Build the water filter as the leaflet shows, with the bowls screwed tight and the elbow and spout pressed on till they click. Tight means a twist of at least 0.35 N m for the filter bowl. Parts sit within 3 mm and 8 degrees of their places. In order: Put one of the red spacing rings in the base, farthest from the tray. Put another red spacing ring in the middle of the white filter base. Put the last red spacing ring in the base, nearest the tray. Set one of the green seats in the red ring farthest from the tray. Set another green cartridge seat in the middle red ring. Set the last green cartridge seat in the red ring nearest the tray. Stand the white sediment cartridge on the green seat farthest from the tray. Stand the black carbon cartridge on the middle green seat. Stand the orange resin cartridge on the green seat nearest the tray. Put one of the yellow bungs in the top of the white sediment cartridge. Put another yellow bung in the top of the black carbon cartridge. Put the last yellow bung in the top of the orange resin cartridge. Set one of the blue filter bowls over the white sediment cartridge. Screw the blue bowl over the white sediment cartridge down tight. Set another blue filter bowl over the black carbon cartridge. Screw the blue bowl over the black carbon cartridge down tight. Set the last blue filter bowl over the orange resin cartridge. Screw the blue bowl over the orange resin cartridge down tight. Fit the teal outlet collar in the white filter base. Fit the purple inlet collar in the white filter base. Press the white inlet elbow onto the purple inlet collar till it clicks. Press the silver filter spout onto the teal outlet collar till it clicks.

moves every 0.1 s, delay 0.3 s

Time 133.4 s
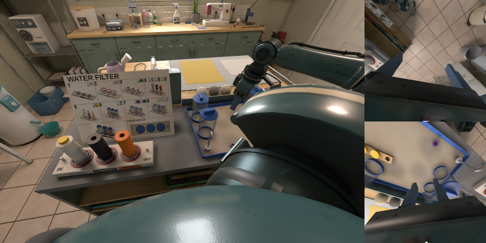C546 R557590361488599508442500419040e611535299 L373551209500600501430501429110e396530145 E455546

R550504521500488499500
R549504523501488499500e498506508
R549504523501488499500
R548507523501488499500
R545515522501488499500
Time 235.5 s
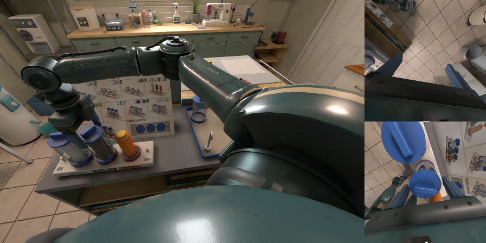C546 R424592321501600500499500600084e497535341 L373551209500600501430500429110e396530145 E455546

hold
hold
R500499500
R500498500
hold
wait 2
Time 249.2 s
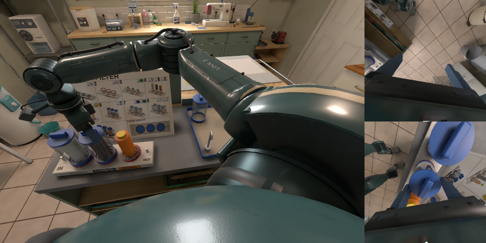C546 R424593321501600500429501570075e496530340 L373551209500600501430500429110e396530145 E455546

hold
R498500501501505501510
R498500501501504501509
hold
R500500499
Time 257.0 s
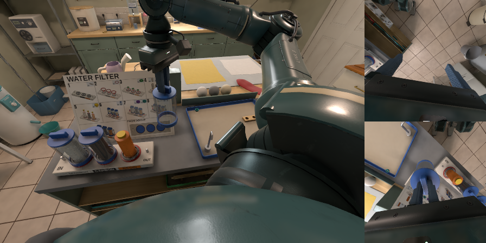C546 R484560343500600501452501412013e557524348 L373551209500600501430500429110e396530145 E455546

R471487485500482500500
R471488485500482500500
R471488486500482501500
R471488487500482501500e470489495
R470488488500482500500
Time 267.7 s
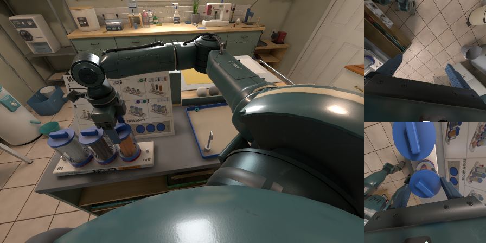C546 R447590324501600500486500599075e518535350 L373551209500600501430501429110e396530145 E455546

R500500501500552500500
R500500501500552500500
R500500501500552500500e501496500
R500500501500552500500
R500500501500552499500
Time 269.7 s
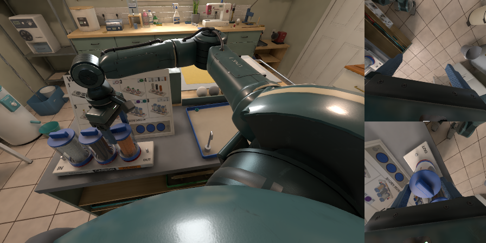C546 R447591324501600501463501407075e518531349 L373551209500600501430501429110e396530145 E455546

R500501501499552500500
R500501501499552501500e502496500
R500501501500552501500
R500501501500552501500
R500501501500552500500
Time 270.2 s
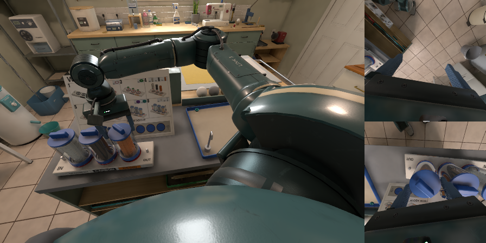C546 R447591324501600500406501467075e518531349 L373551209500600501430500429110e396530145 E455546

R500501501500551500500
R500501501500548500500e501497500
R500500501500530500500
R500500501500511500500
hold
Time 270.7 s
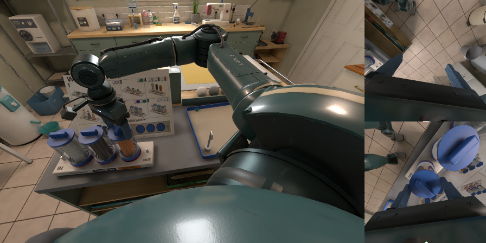C546 R447591324501600500419501558075e518530349 L373551209500600501430501429110e396530145 E455546

hold
R500500501500500500510
R500500501500500500509
hold
hold
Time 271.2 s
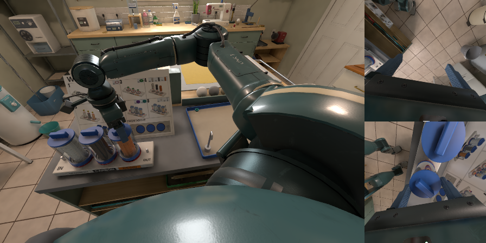C546 R447591324501600500438501578075e518529349 L373551209500600501430501429110e396530145 E455546

R500500499500496500500
R500500500500478500500
R500500500500459500500
R500501500500451500500e500500500
R500501500500450500500
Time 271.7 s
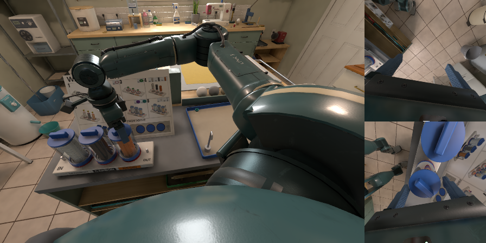C546 R447591324501600500436501577085e518529349 L373551209500600501430500429110e396530145 E455546

R500500500500449500500
R500500500500449500500
R500500500500449500500e500500500
R500500500500449501500
R500499499500449501500
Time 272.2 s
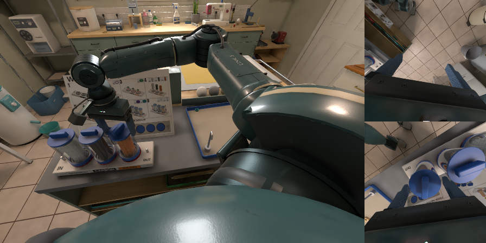C546 R447591324501600500400501501084e518530349 L373551209500600501430501429110e396530145 E455546

R500500500500449500500
R500500500500449500500e500499500
R500500500500450500500
R500500500501449500500
R500501500501449500500
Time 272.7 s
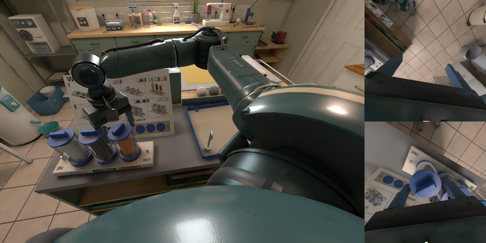C546 R447591324500600500442500419084e518532350 L373551209500600501430500429110e396530145 E455546

R500500500500449500500e500501500
R500500500500449500500
R500500500500449500500
R500500500500449500500e501498500
R500500500500449500500
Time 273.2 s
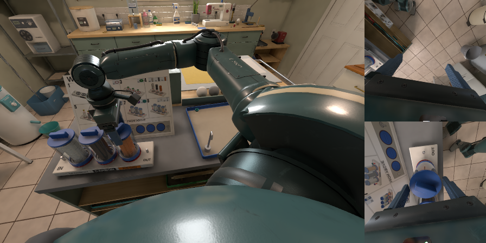C546 R447591324500600500533500406084e518533350 L373551209500600501430500429110e396530145 E455546

R500499500500450500500
R500500500500450500500
R500500500500449500500e500499500
R500500500500449500500
R500500500500449501500
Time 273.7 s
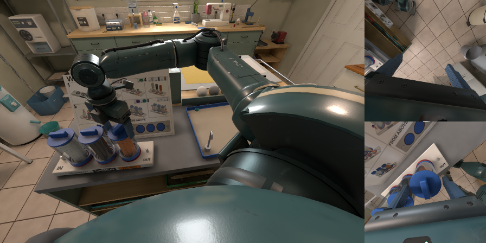C546 R447591324500600500596500472084e518533350 L373551209500600501430500429110e396530145 E455546

R500500500500449501500
R500500500500449500500e500499500
R500500500500449500500
R500500500500449500500
R500500500500449500500
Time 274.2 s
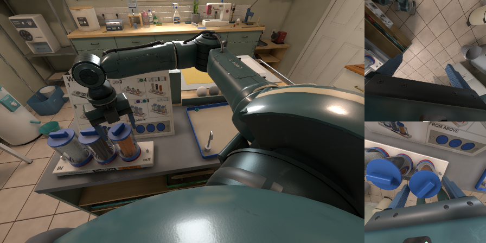C546 R447591324500600500578500562084e518534350 L373551209500600501430500429110e396530145 E455546

R500500500500452500500e500499500
R500500500500470501500
hold
R500500500500499500500
hold
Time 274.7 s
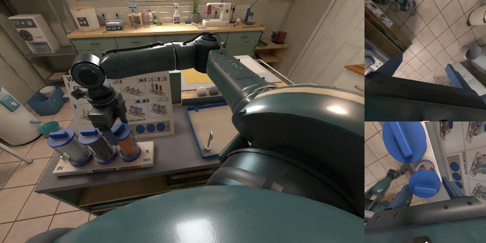C546 R447591324501600500490500599084e518534350 L373551209500600501430500429110e396530145 E455546

R500500500500500500495
hold
hold
R500500500500500500495
hold
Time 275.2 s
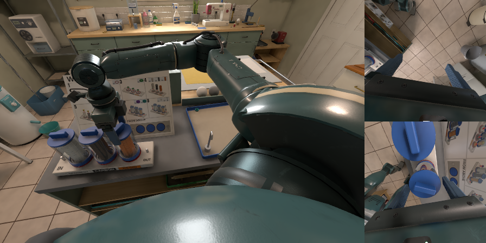C546 R447591324500600500486500599082e518534350 L373551209500600501430500429110e396530145 E455546

R500500501500501500495
hold
hold
R500500501500504500500
R500500501500523500500
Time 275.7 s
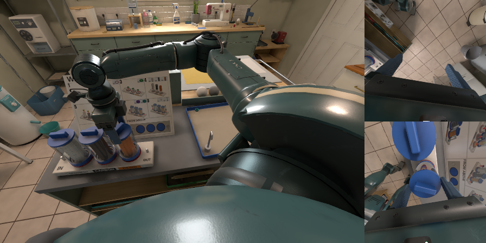C546 R447591324500600500486500599075e518534350 L373551209500600501430501429110e396530145 E455546

R500500501500543500500
R500501501500552500500
R500501501500555499500e500498500
R500501501500556499500
R500501501500556500500
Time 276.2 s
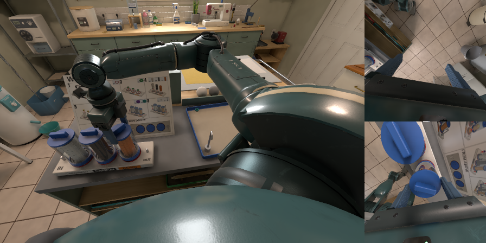C546 R447591324500600500519500598075e518534350 L373551209500600501430501429110e396530145 E455546

R500501501500556500500e501496500
R500501501500555500500
R500501501500555500500
R500501502500556499500
R500501501500555499500
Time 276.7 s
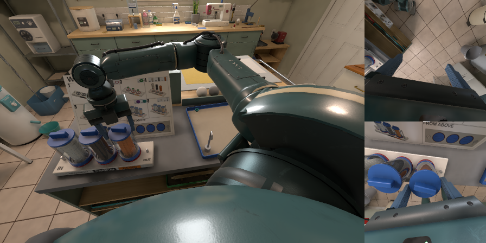C546 R447591324500600500594500535075e518533350 L373551209500600501430501429110e396530145 E455546

R500501501500555499500e500498500
R500501501500556499500
R500501501500556499500
R500501501499555499500e500498500
R500501501499555500500
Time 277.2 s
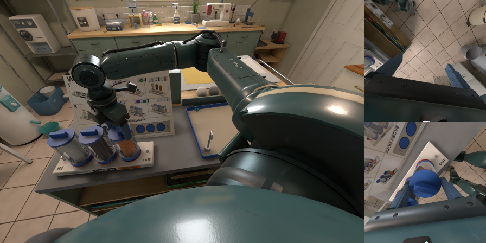C546 R447591324500600501579500438075e518533350 L373551209500600501430501429110e396530145 E455546

R500501501499555500500
R500501501499555500500e501497500
R500501501499555500500
R500501501499555500500
R500501501499555500500
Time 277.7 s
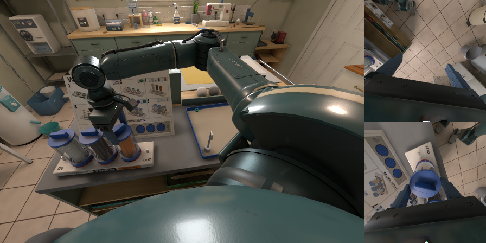C546 R447592324500600501487501401075e518533350 L373551209500600501430501429110e396530145 E455546

R500501501499554500500e501497500
R500501501500555500500
R500501501500556500500
R500501501500555500500
R500501501500554500500e501497500
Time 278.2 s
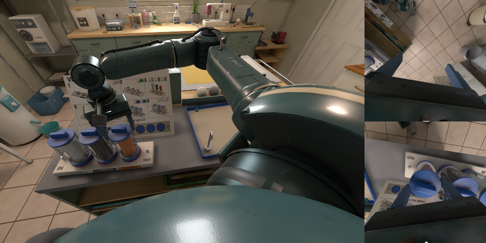C546 R447592324501600500405501468075e518531349 L373551209500600501430501429110e396530145 E455546

R500501501500555500500
R500501501500551500500
R500501501500532500500
R500501501500511500500
hold
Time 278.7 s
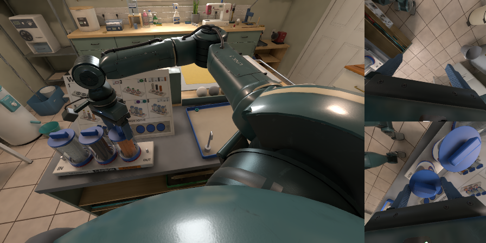C546 R447592324501600500418501557075e518530349 L373551209500600501430500429110e396530145 E455546

hold
R500501501500500500510
R500501501500500500509
hold
hold
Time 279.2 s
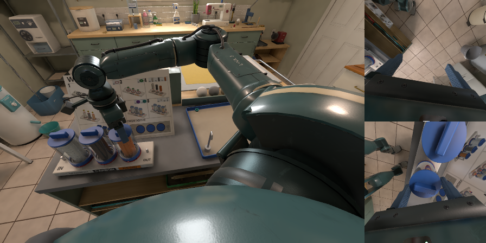C546 R447592324501600500437501578075e518530349 L373551209500600501430501429110e396530145 E455546

R500499499500487500500
R500500500500466500500e500499500
R500500500500451500500
R500500500500446500500
R500500500500445500500e500501500
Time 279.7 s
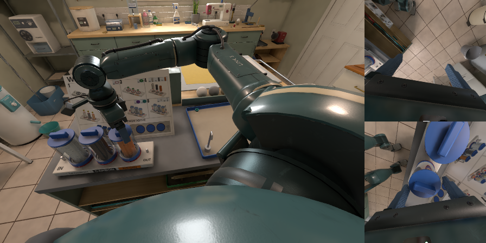C546 R447592324501600500427501568084e518531349 L373551209500600501430500429110e396530145 E455546

R499500500500446501500
R499499500500446501500
R500500500500445500500e500500500
R501500500500445500500
R500500500500446500500
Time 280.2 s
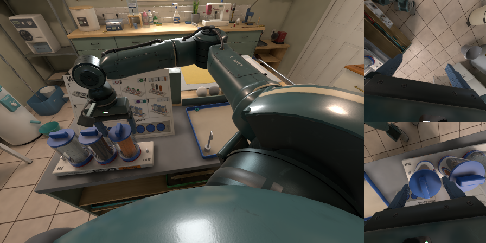C546 R447592324500600500406500465084e518532349 L373551209500600501430500429110e396530145 E455546

R500500500501446500500
R500501500501445500500e500499500
R500500500500445500500
R500499500500446500500
R500500500500446500500
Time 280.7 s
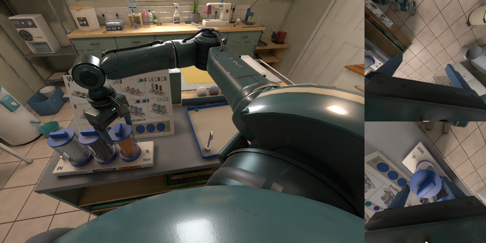C546 R447592324501600501482501402084e518532349 L373551209500600501430500429110e396530145 E455546

R500500500500445500500e500500500
R500500500500446500500
R500500500500446500500
R500501500500445500500e500501500
R500500500500446500500
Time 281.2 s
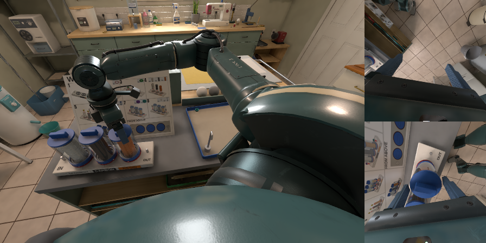C546 R447592324500600500567500426084e518533350 L373551209500600501430500429110e396530145 E455546

R500500500500445500500
R500500500500445500500e500501500
R500500500500446501500
R500499500500446501500
R500500500500445500500e500499500
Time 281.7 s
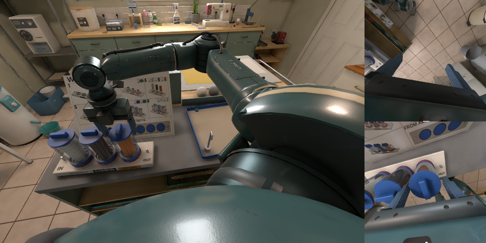C546 R447592324501600500598499519084e518534350 L373551209500600501430500429110e396530145 E455546

R500500500500445500500
R500500500500446500500
R500500500500445500500e500500500
R500500500500458500500
R500500500500480500500
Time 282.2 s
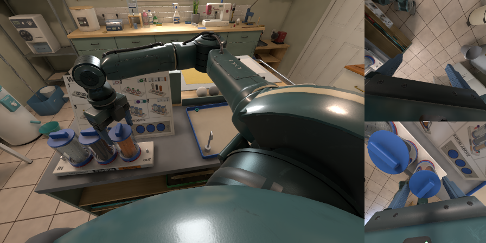C546 R447592324501600500535500594084e518534350 L373551209500600501430500429110e396530145 E455546

hold
hold
R500500500500500501495
hold
R500500500500500500495
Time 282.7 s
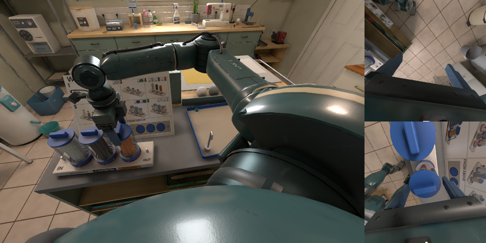C546 R447592324501600500487500599084e518534350 L373551209500600501430500429110e396530145 E455546

hold
R500500501500501500495
hold
R500500501500504500500
R500500501500521500500
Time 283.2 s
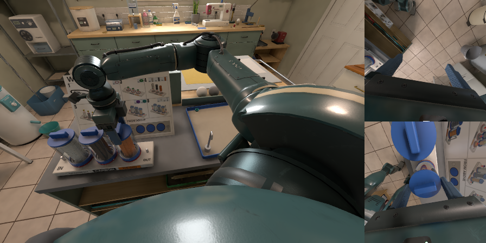C546 R447592324500600500486500599076e518534350 L373551209500600501430500429110e396530145 E455546

R500500501500541500500
R500500501500550500500e500499500
R500500501500552500500
R500500501500552500500e498497499
R500500501500552500500
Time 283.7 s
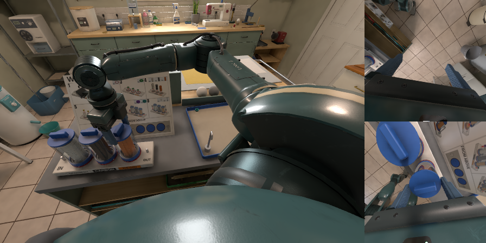C546 R447592324500600500536500593076e518535350 L373551209500600501430501429110e396530145 E455546

R500500501500552500500
R500500502500553500500e500497500
R500500502500553500500
R500500502500552500500
R500500502500552500500
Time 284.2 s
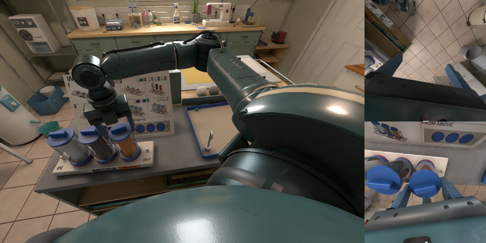C546 R447591324500600500594500533076e518534350 L373551209500600501430500429110e396530146 E455546

R500500502500553500500e501496500
R500500502500553499500
R500500502500552499500
R500500502500552499500
R500500501500553499500
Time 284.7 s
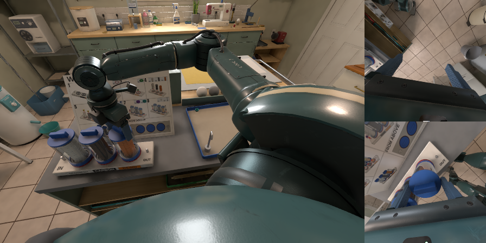C546 R447592324500600500580500440076e518533350 L373551209500600501430501429110e396530145 E455546

R501500501499553500500e501497500
R501500501499552500500
R501500501499552500500
R500501501499552499500
R500501501499553500500e501496500
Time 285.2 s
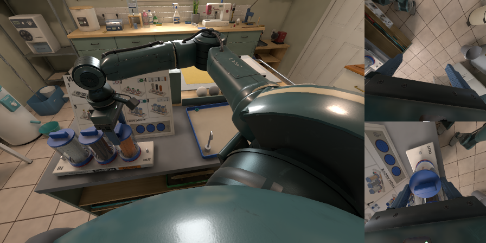C546 R447592324500600501496501400076e518532350 L373551209500600501430501429110e396530145 E455546

R500501501499552500500
R500501501499552500500
R500501501500550500500
R500500501500540500500
R500500501500529500500
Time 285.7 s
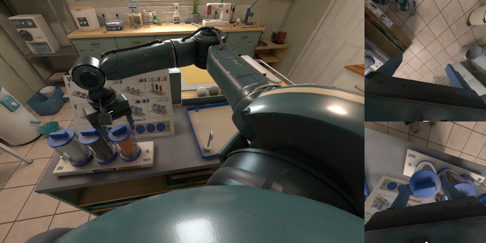C546 R447592324501600500416501446076e518531349 L373551209500600501430501429110e396530146 E455546

R500500501500524500500
R500501499500524500505
R500501499500524500500e501496500
R500500500500524500500
R500500500500517501500
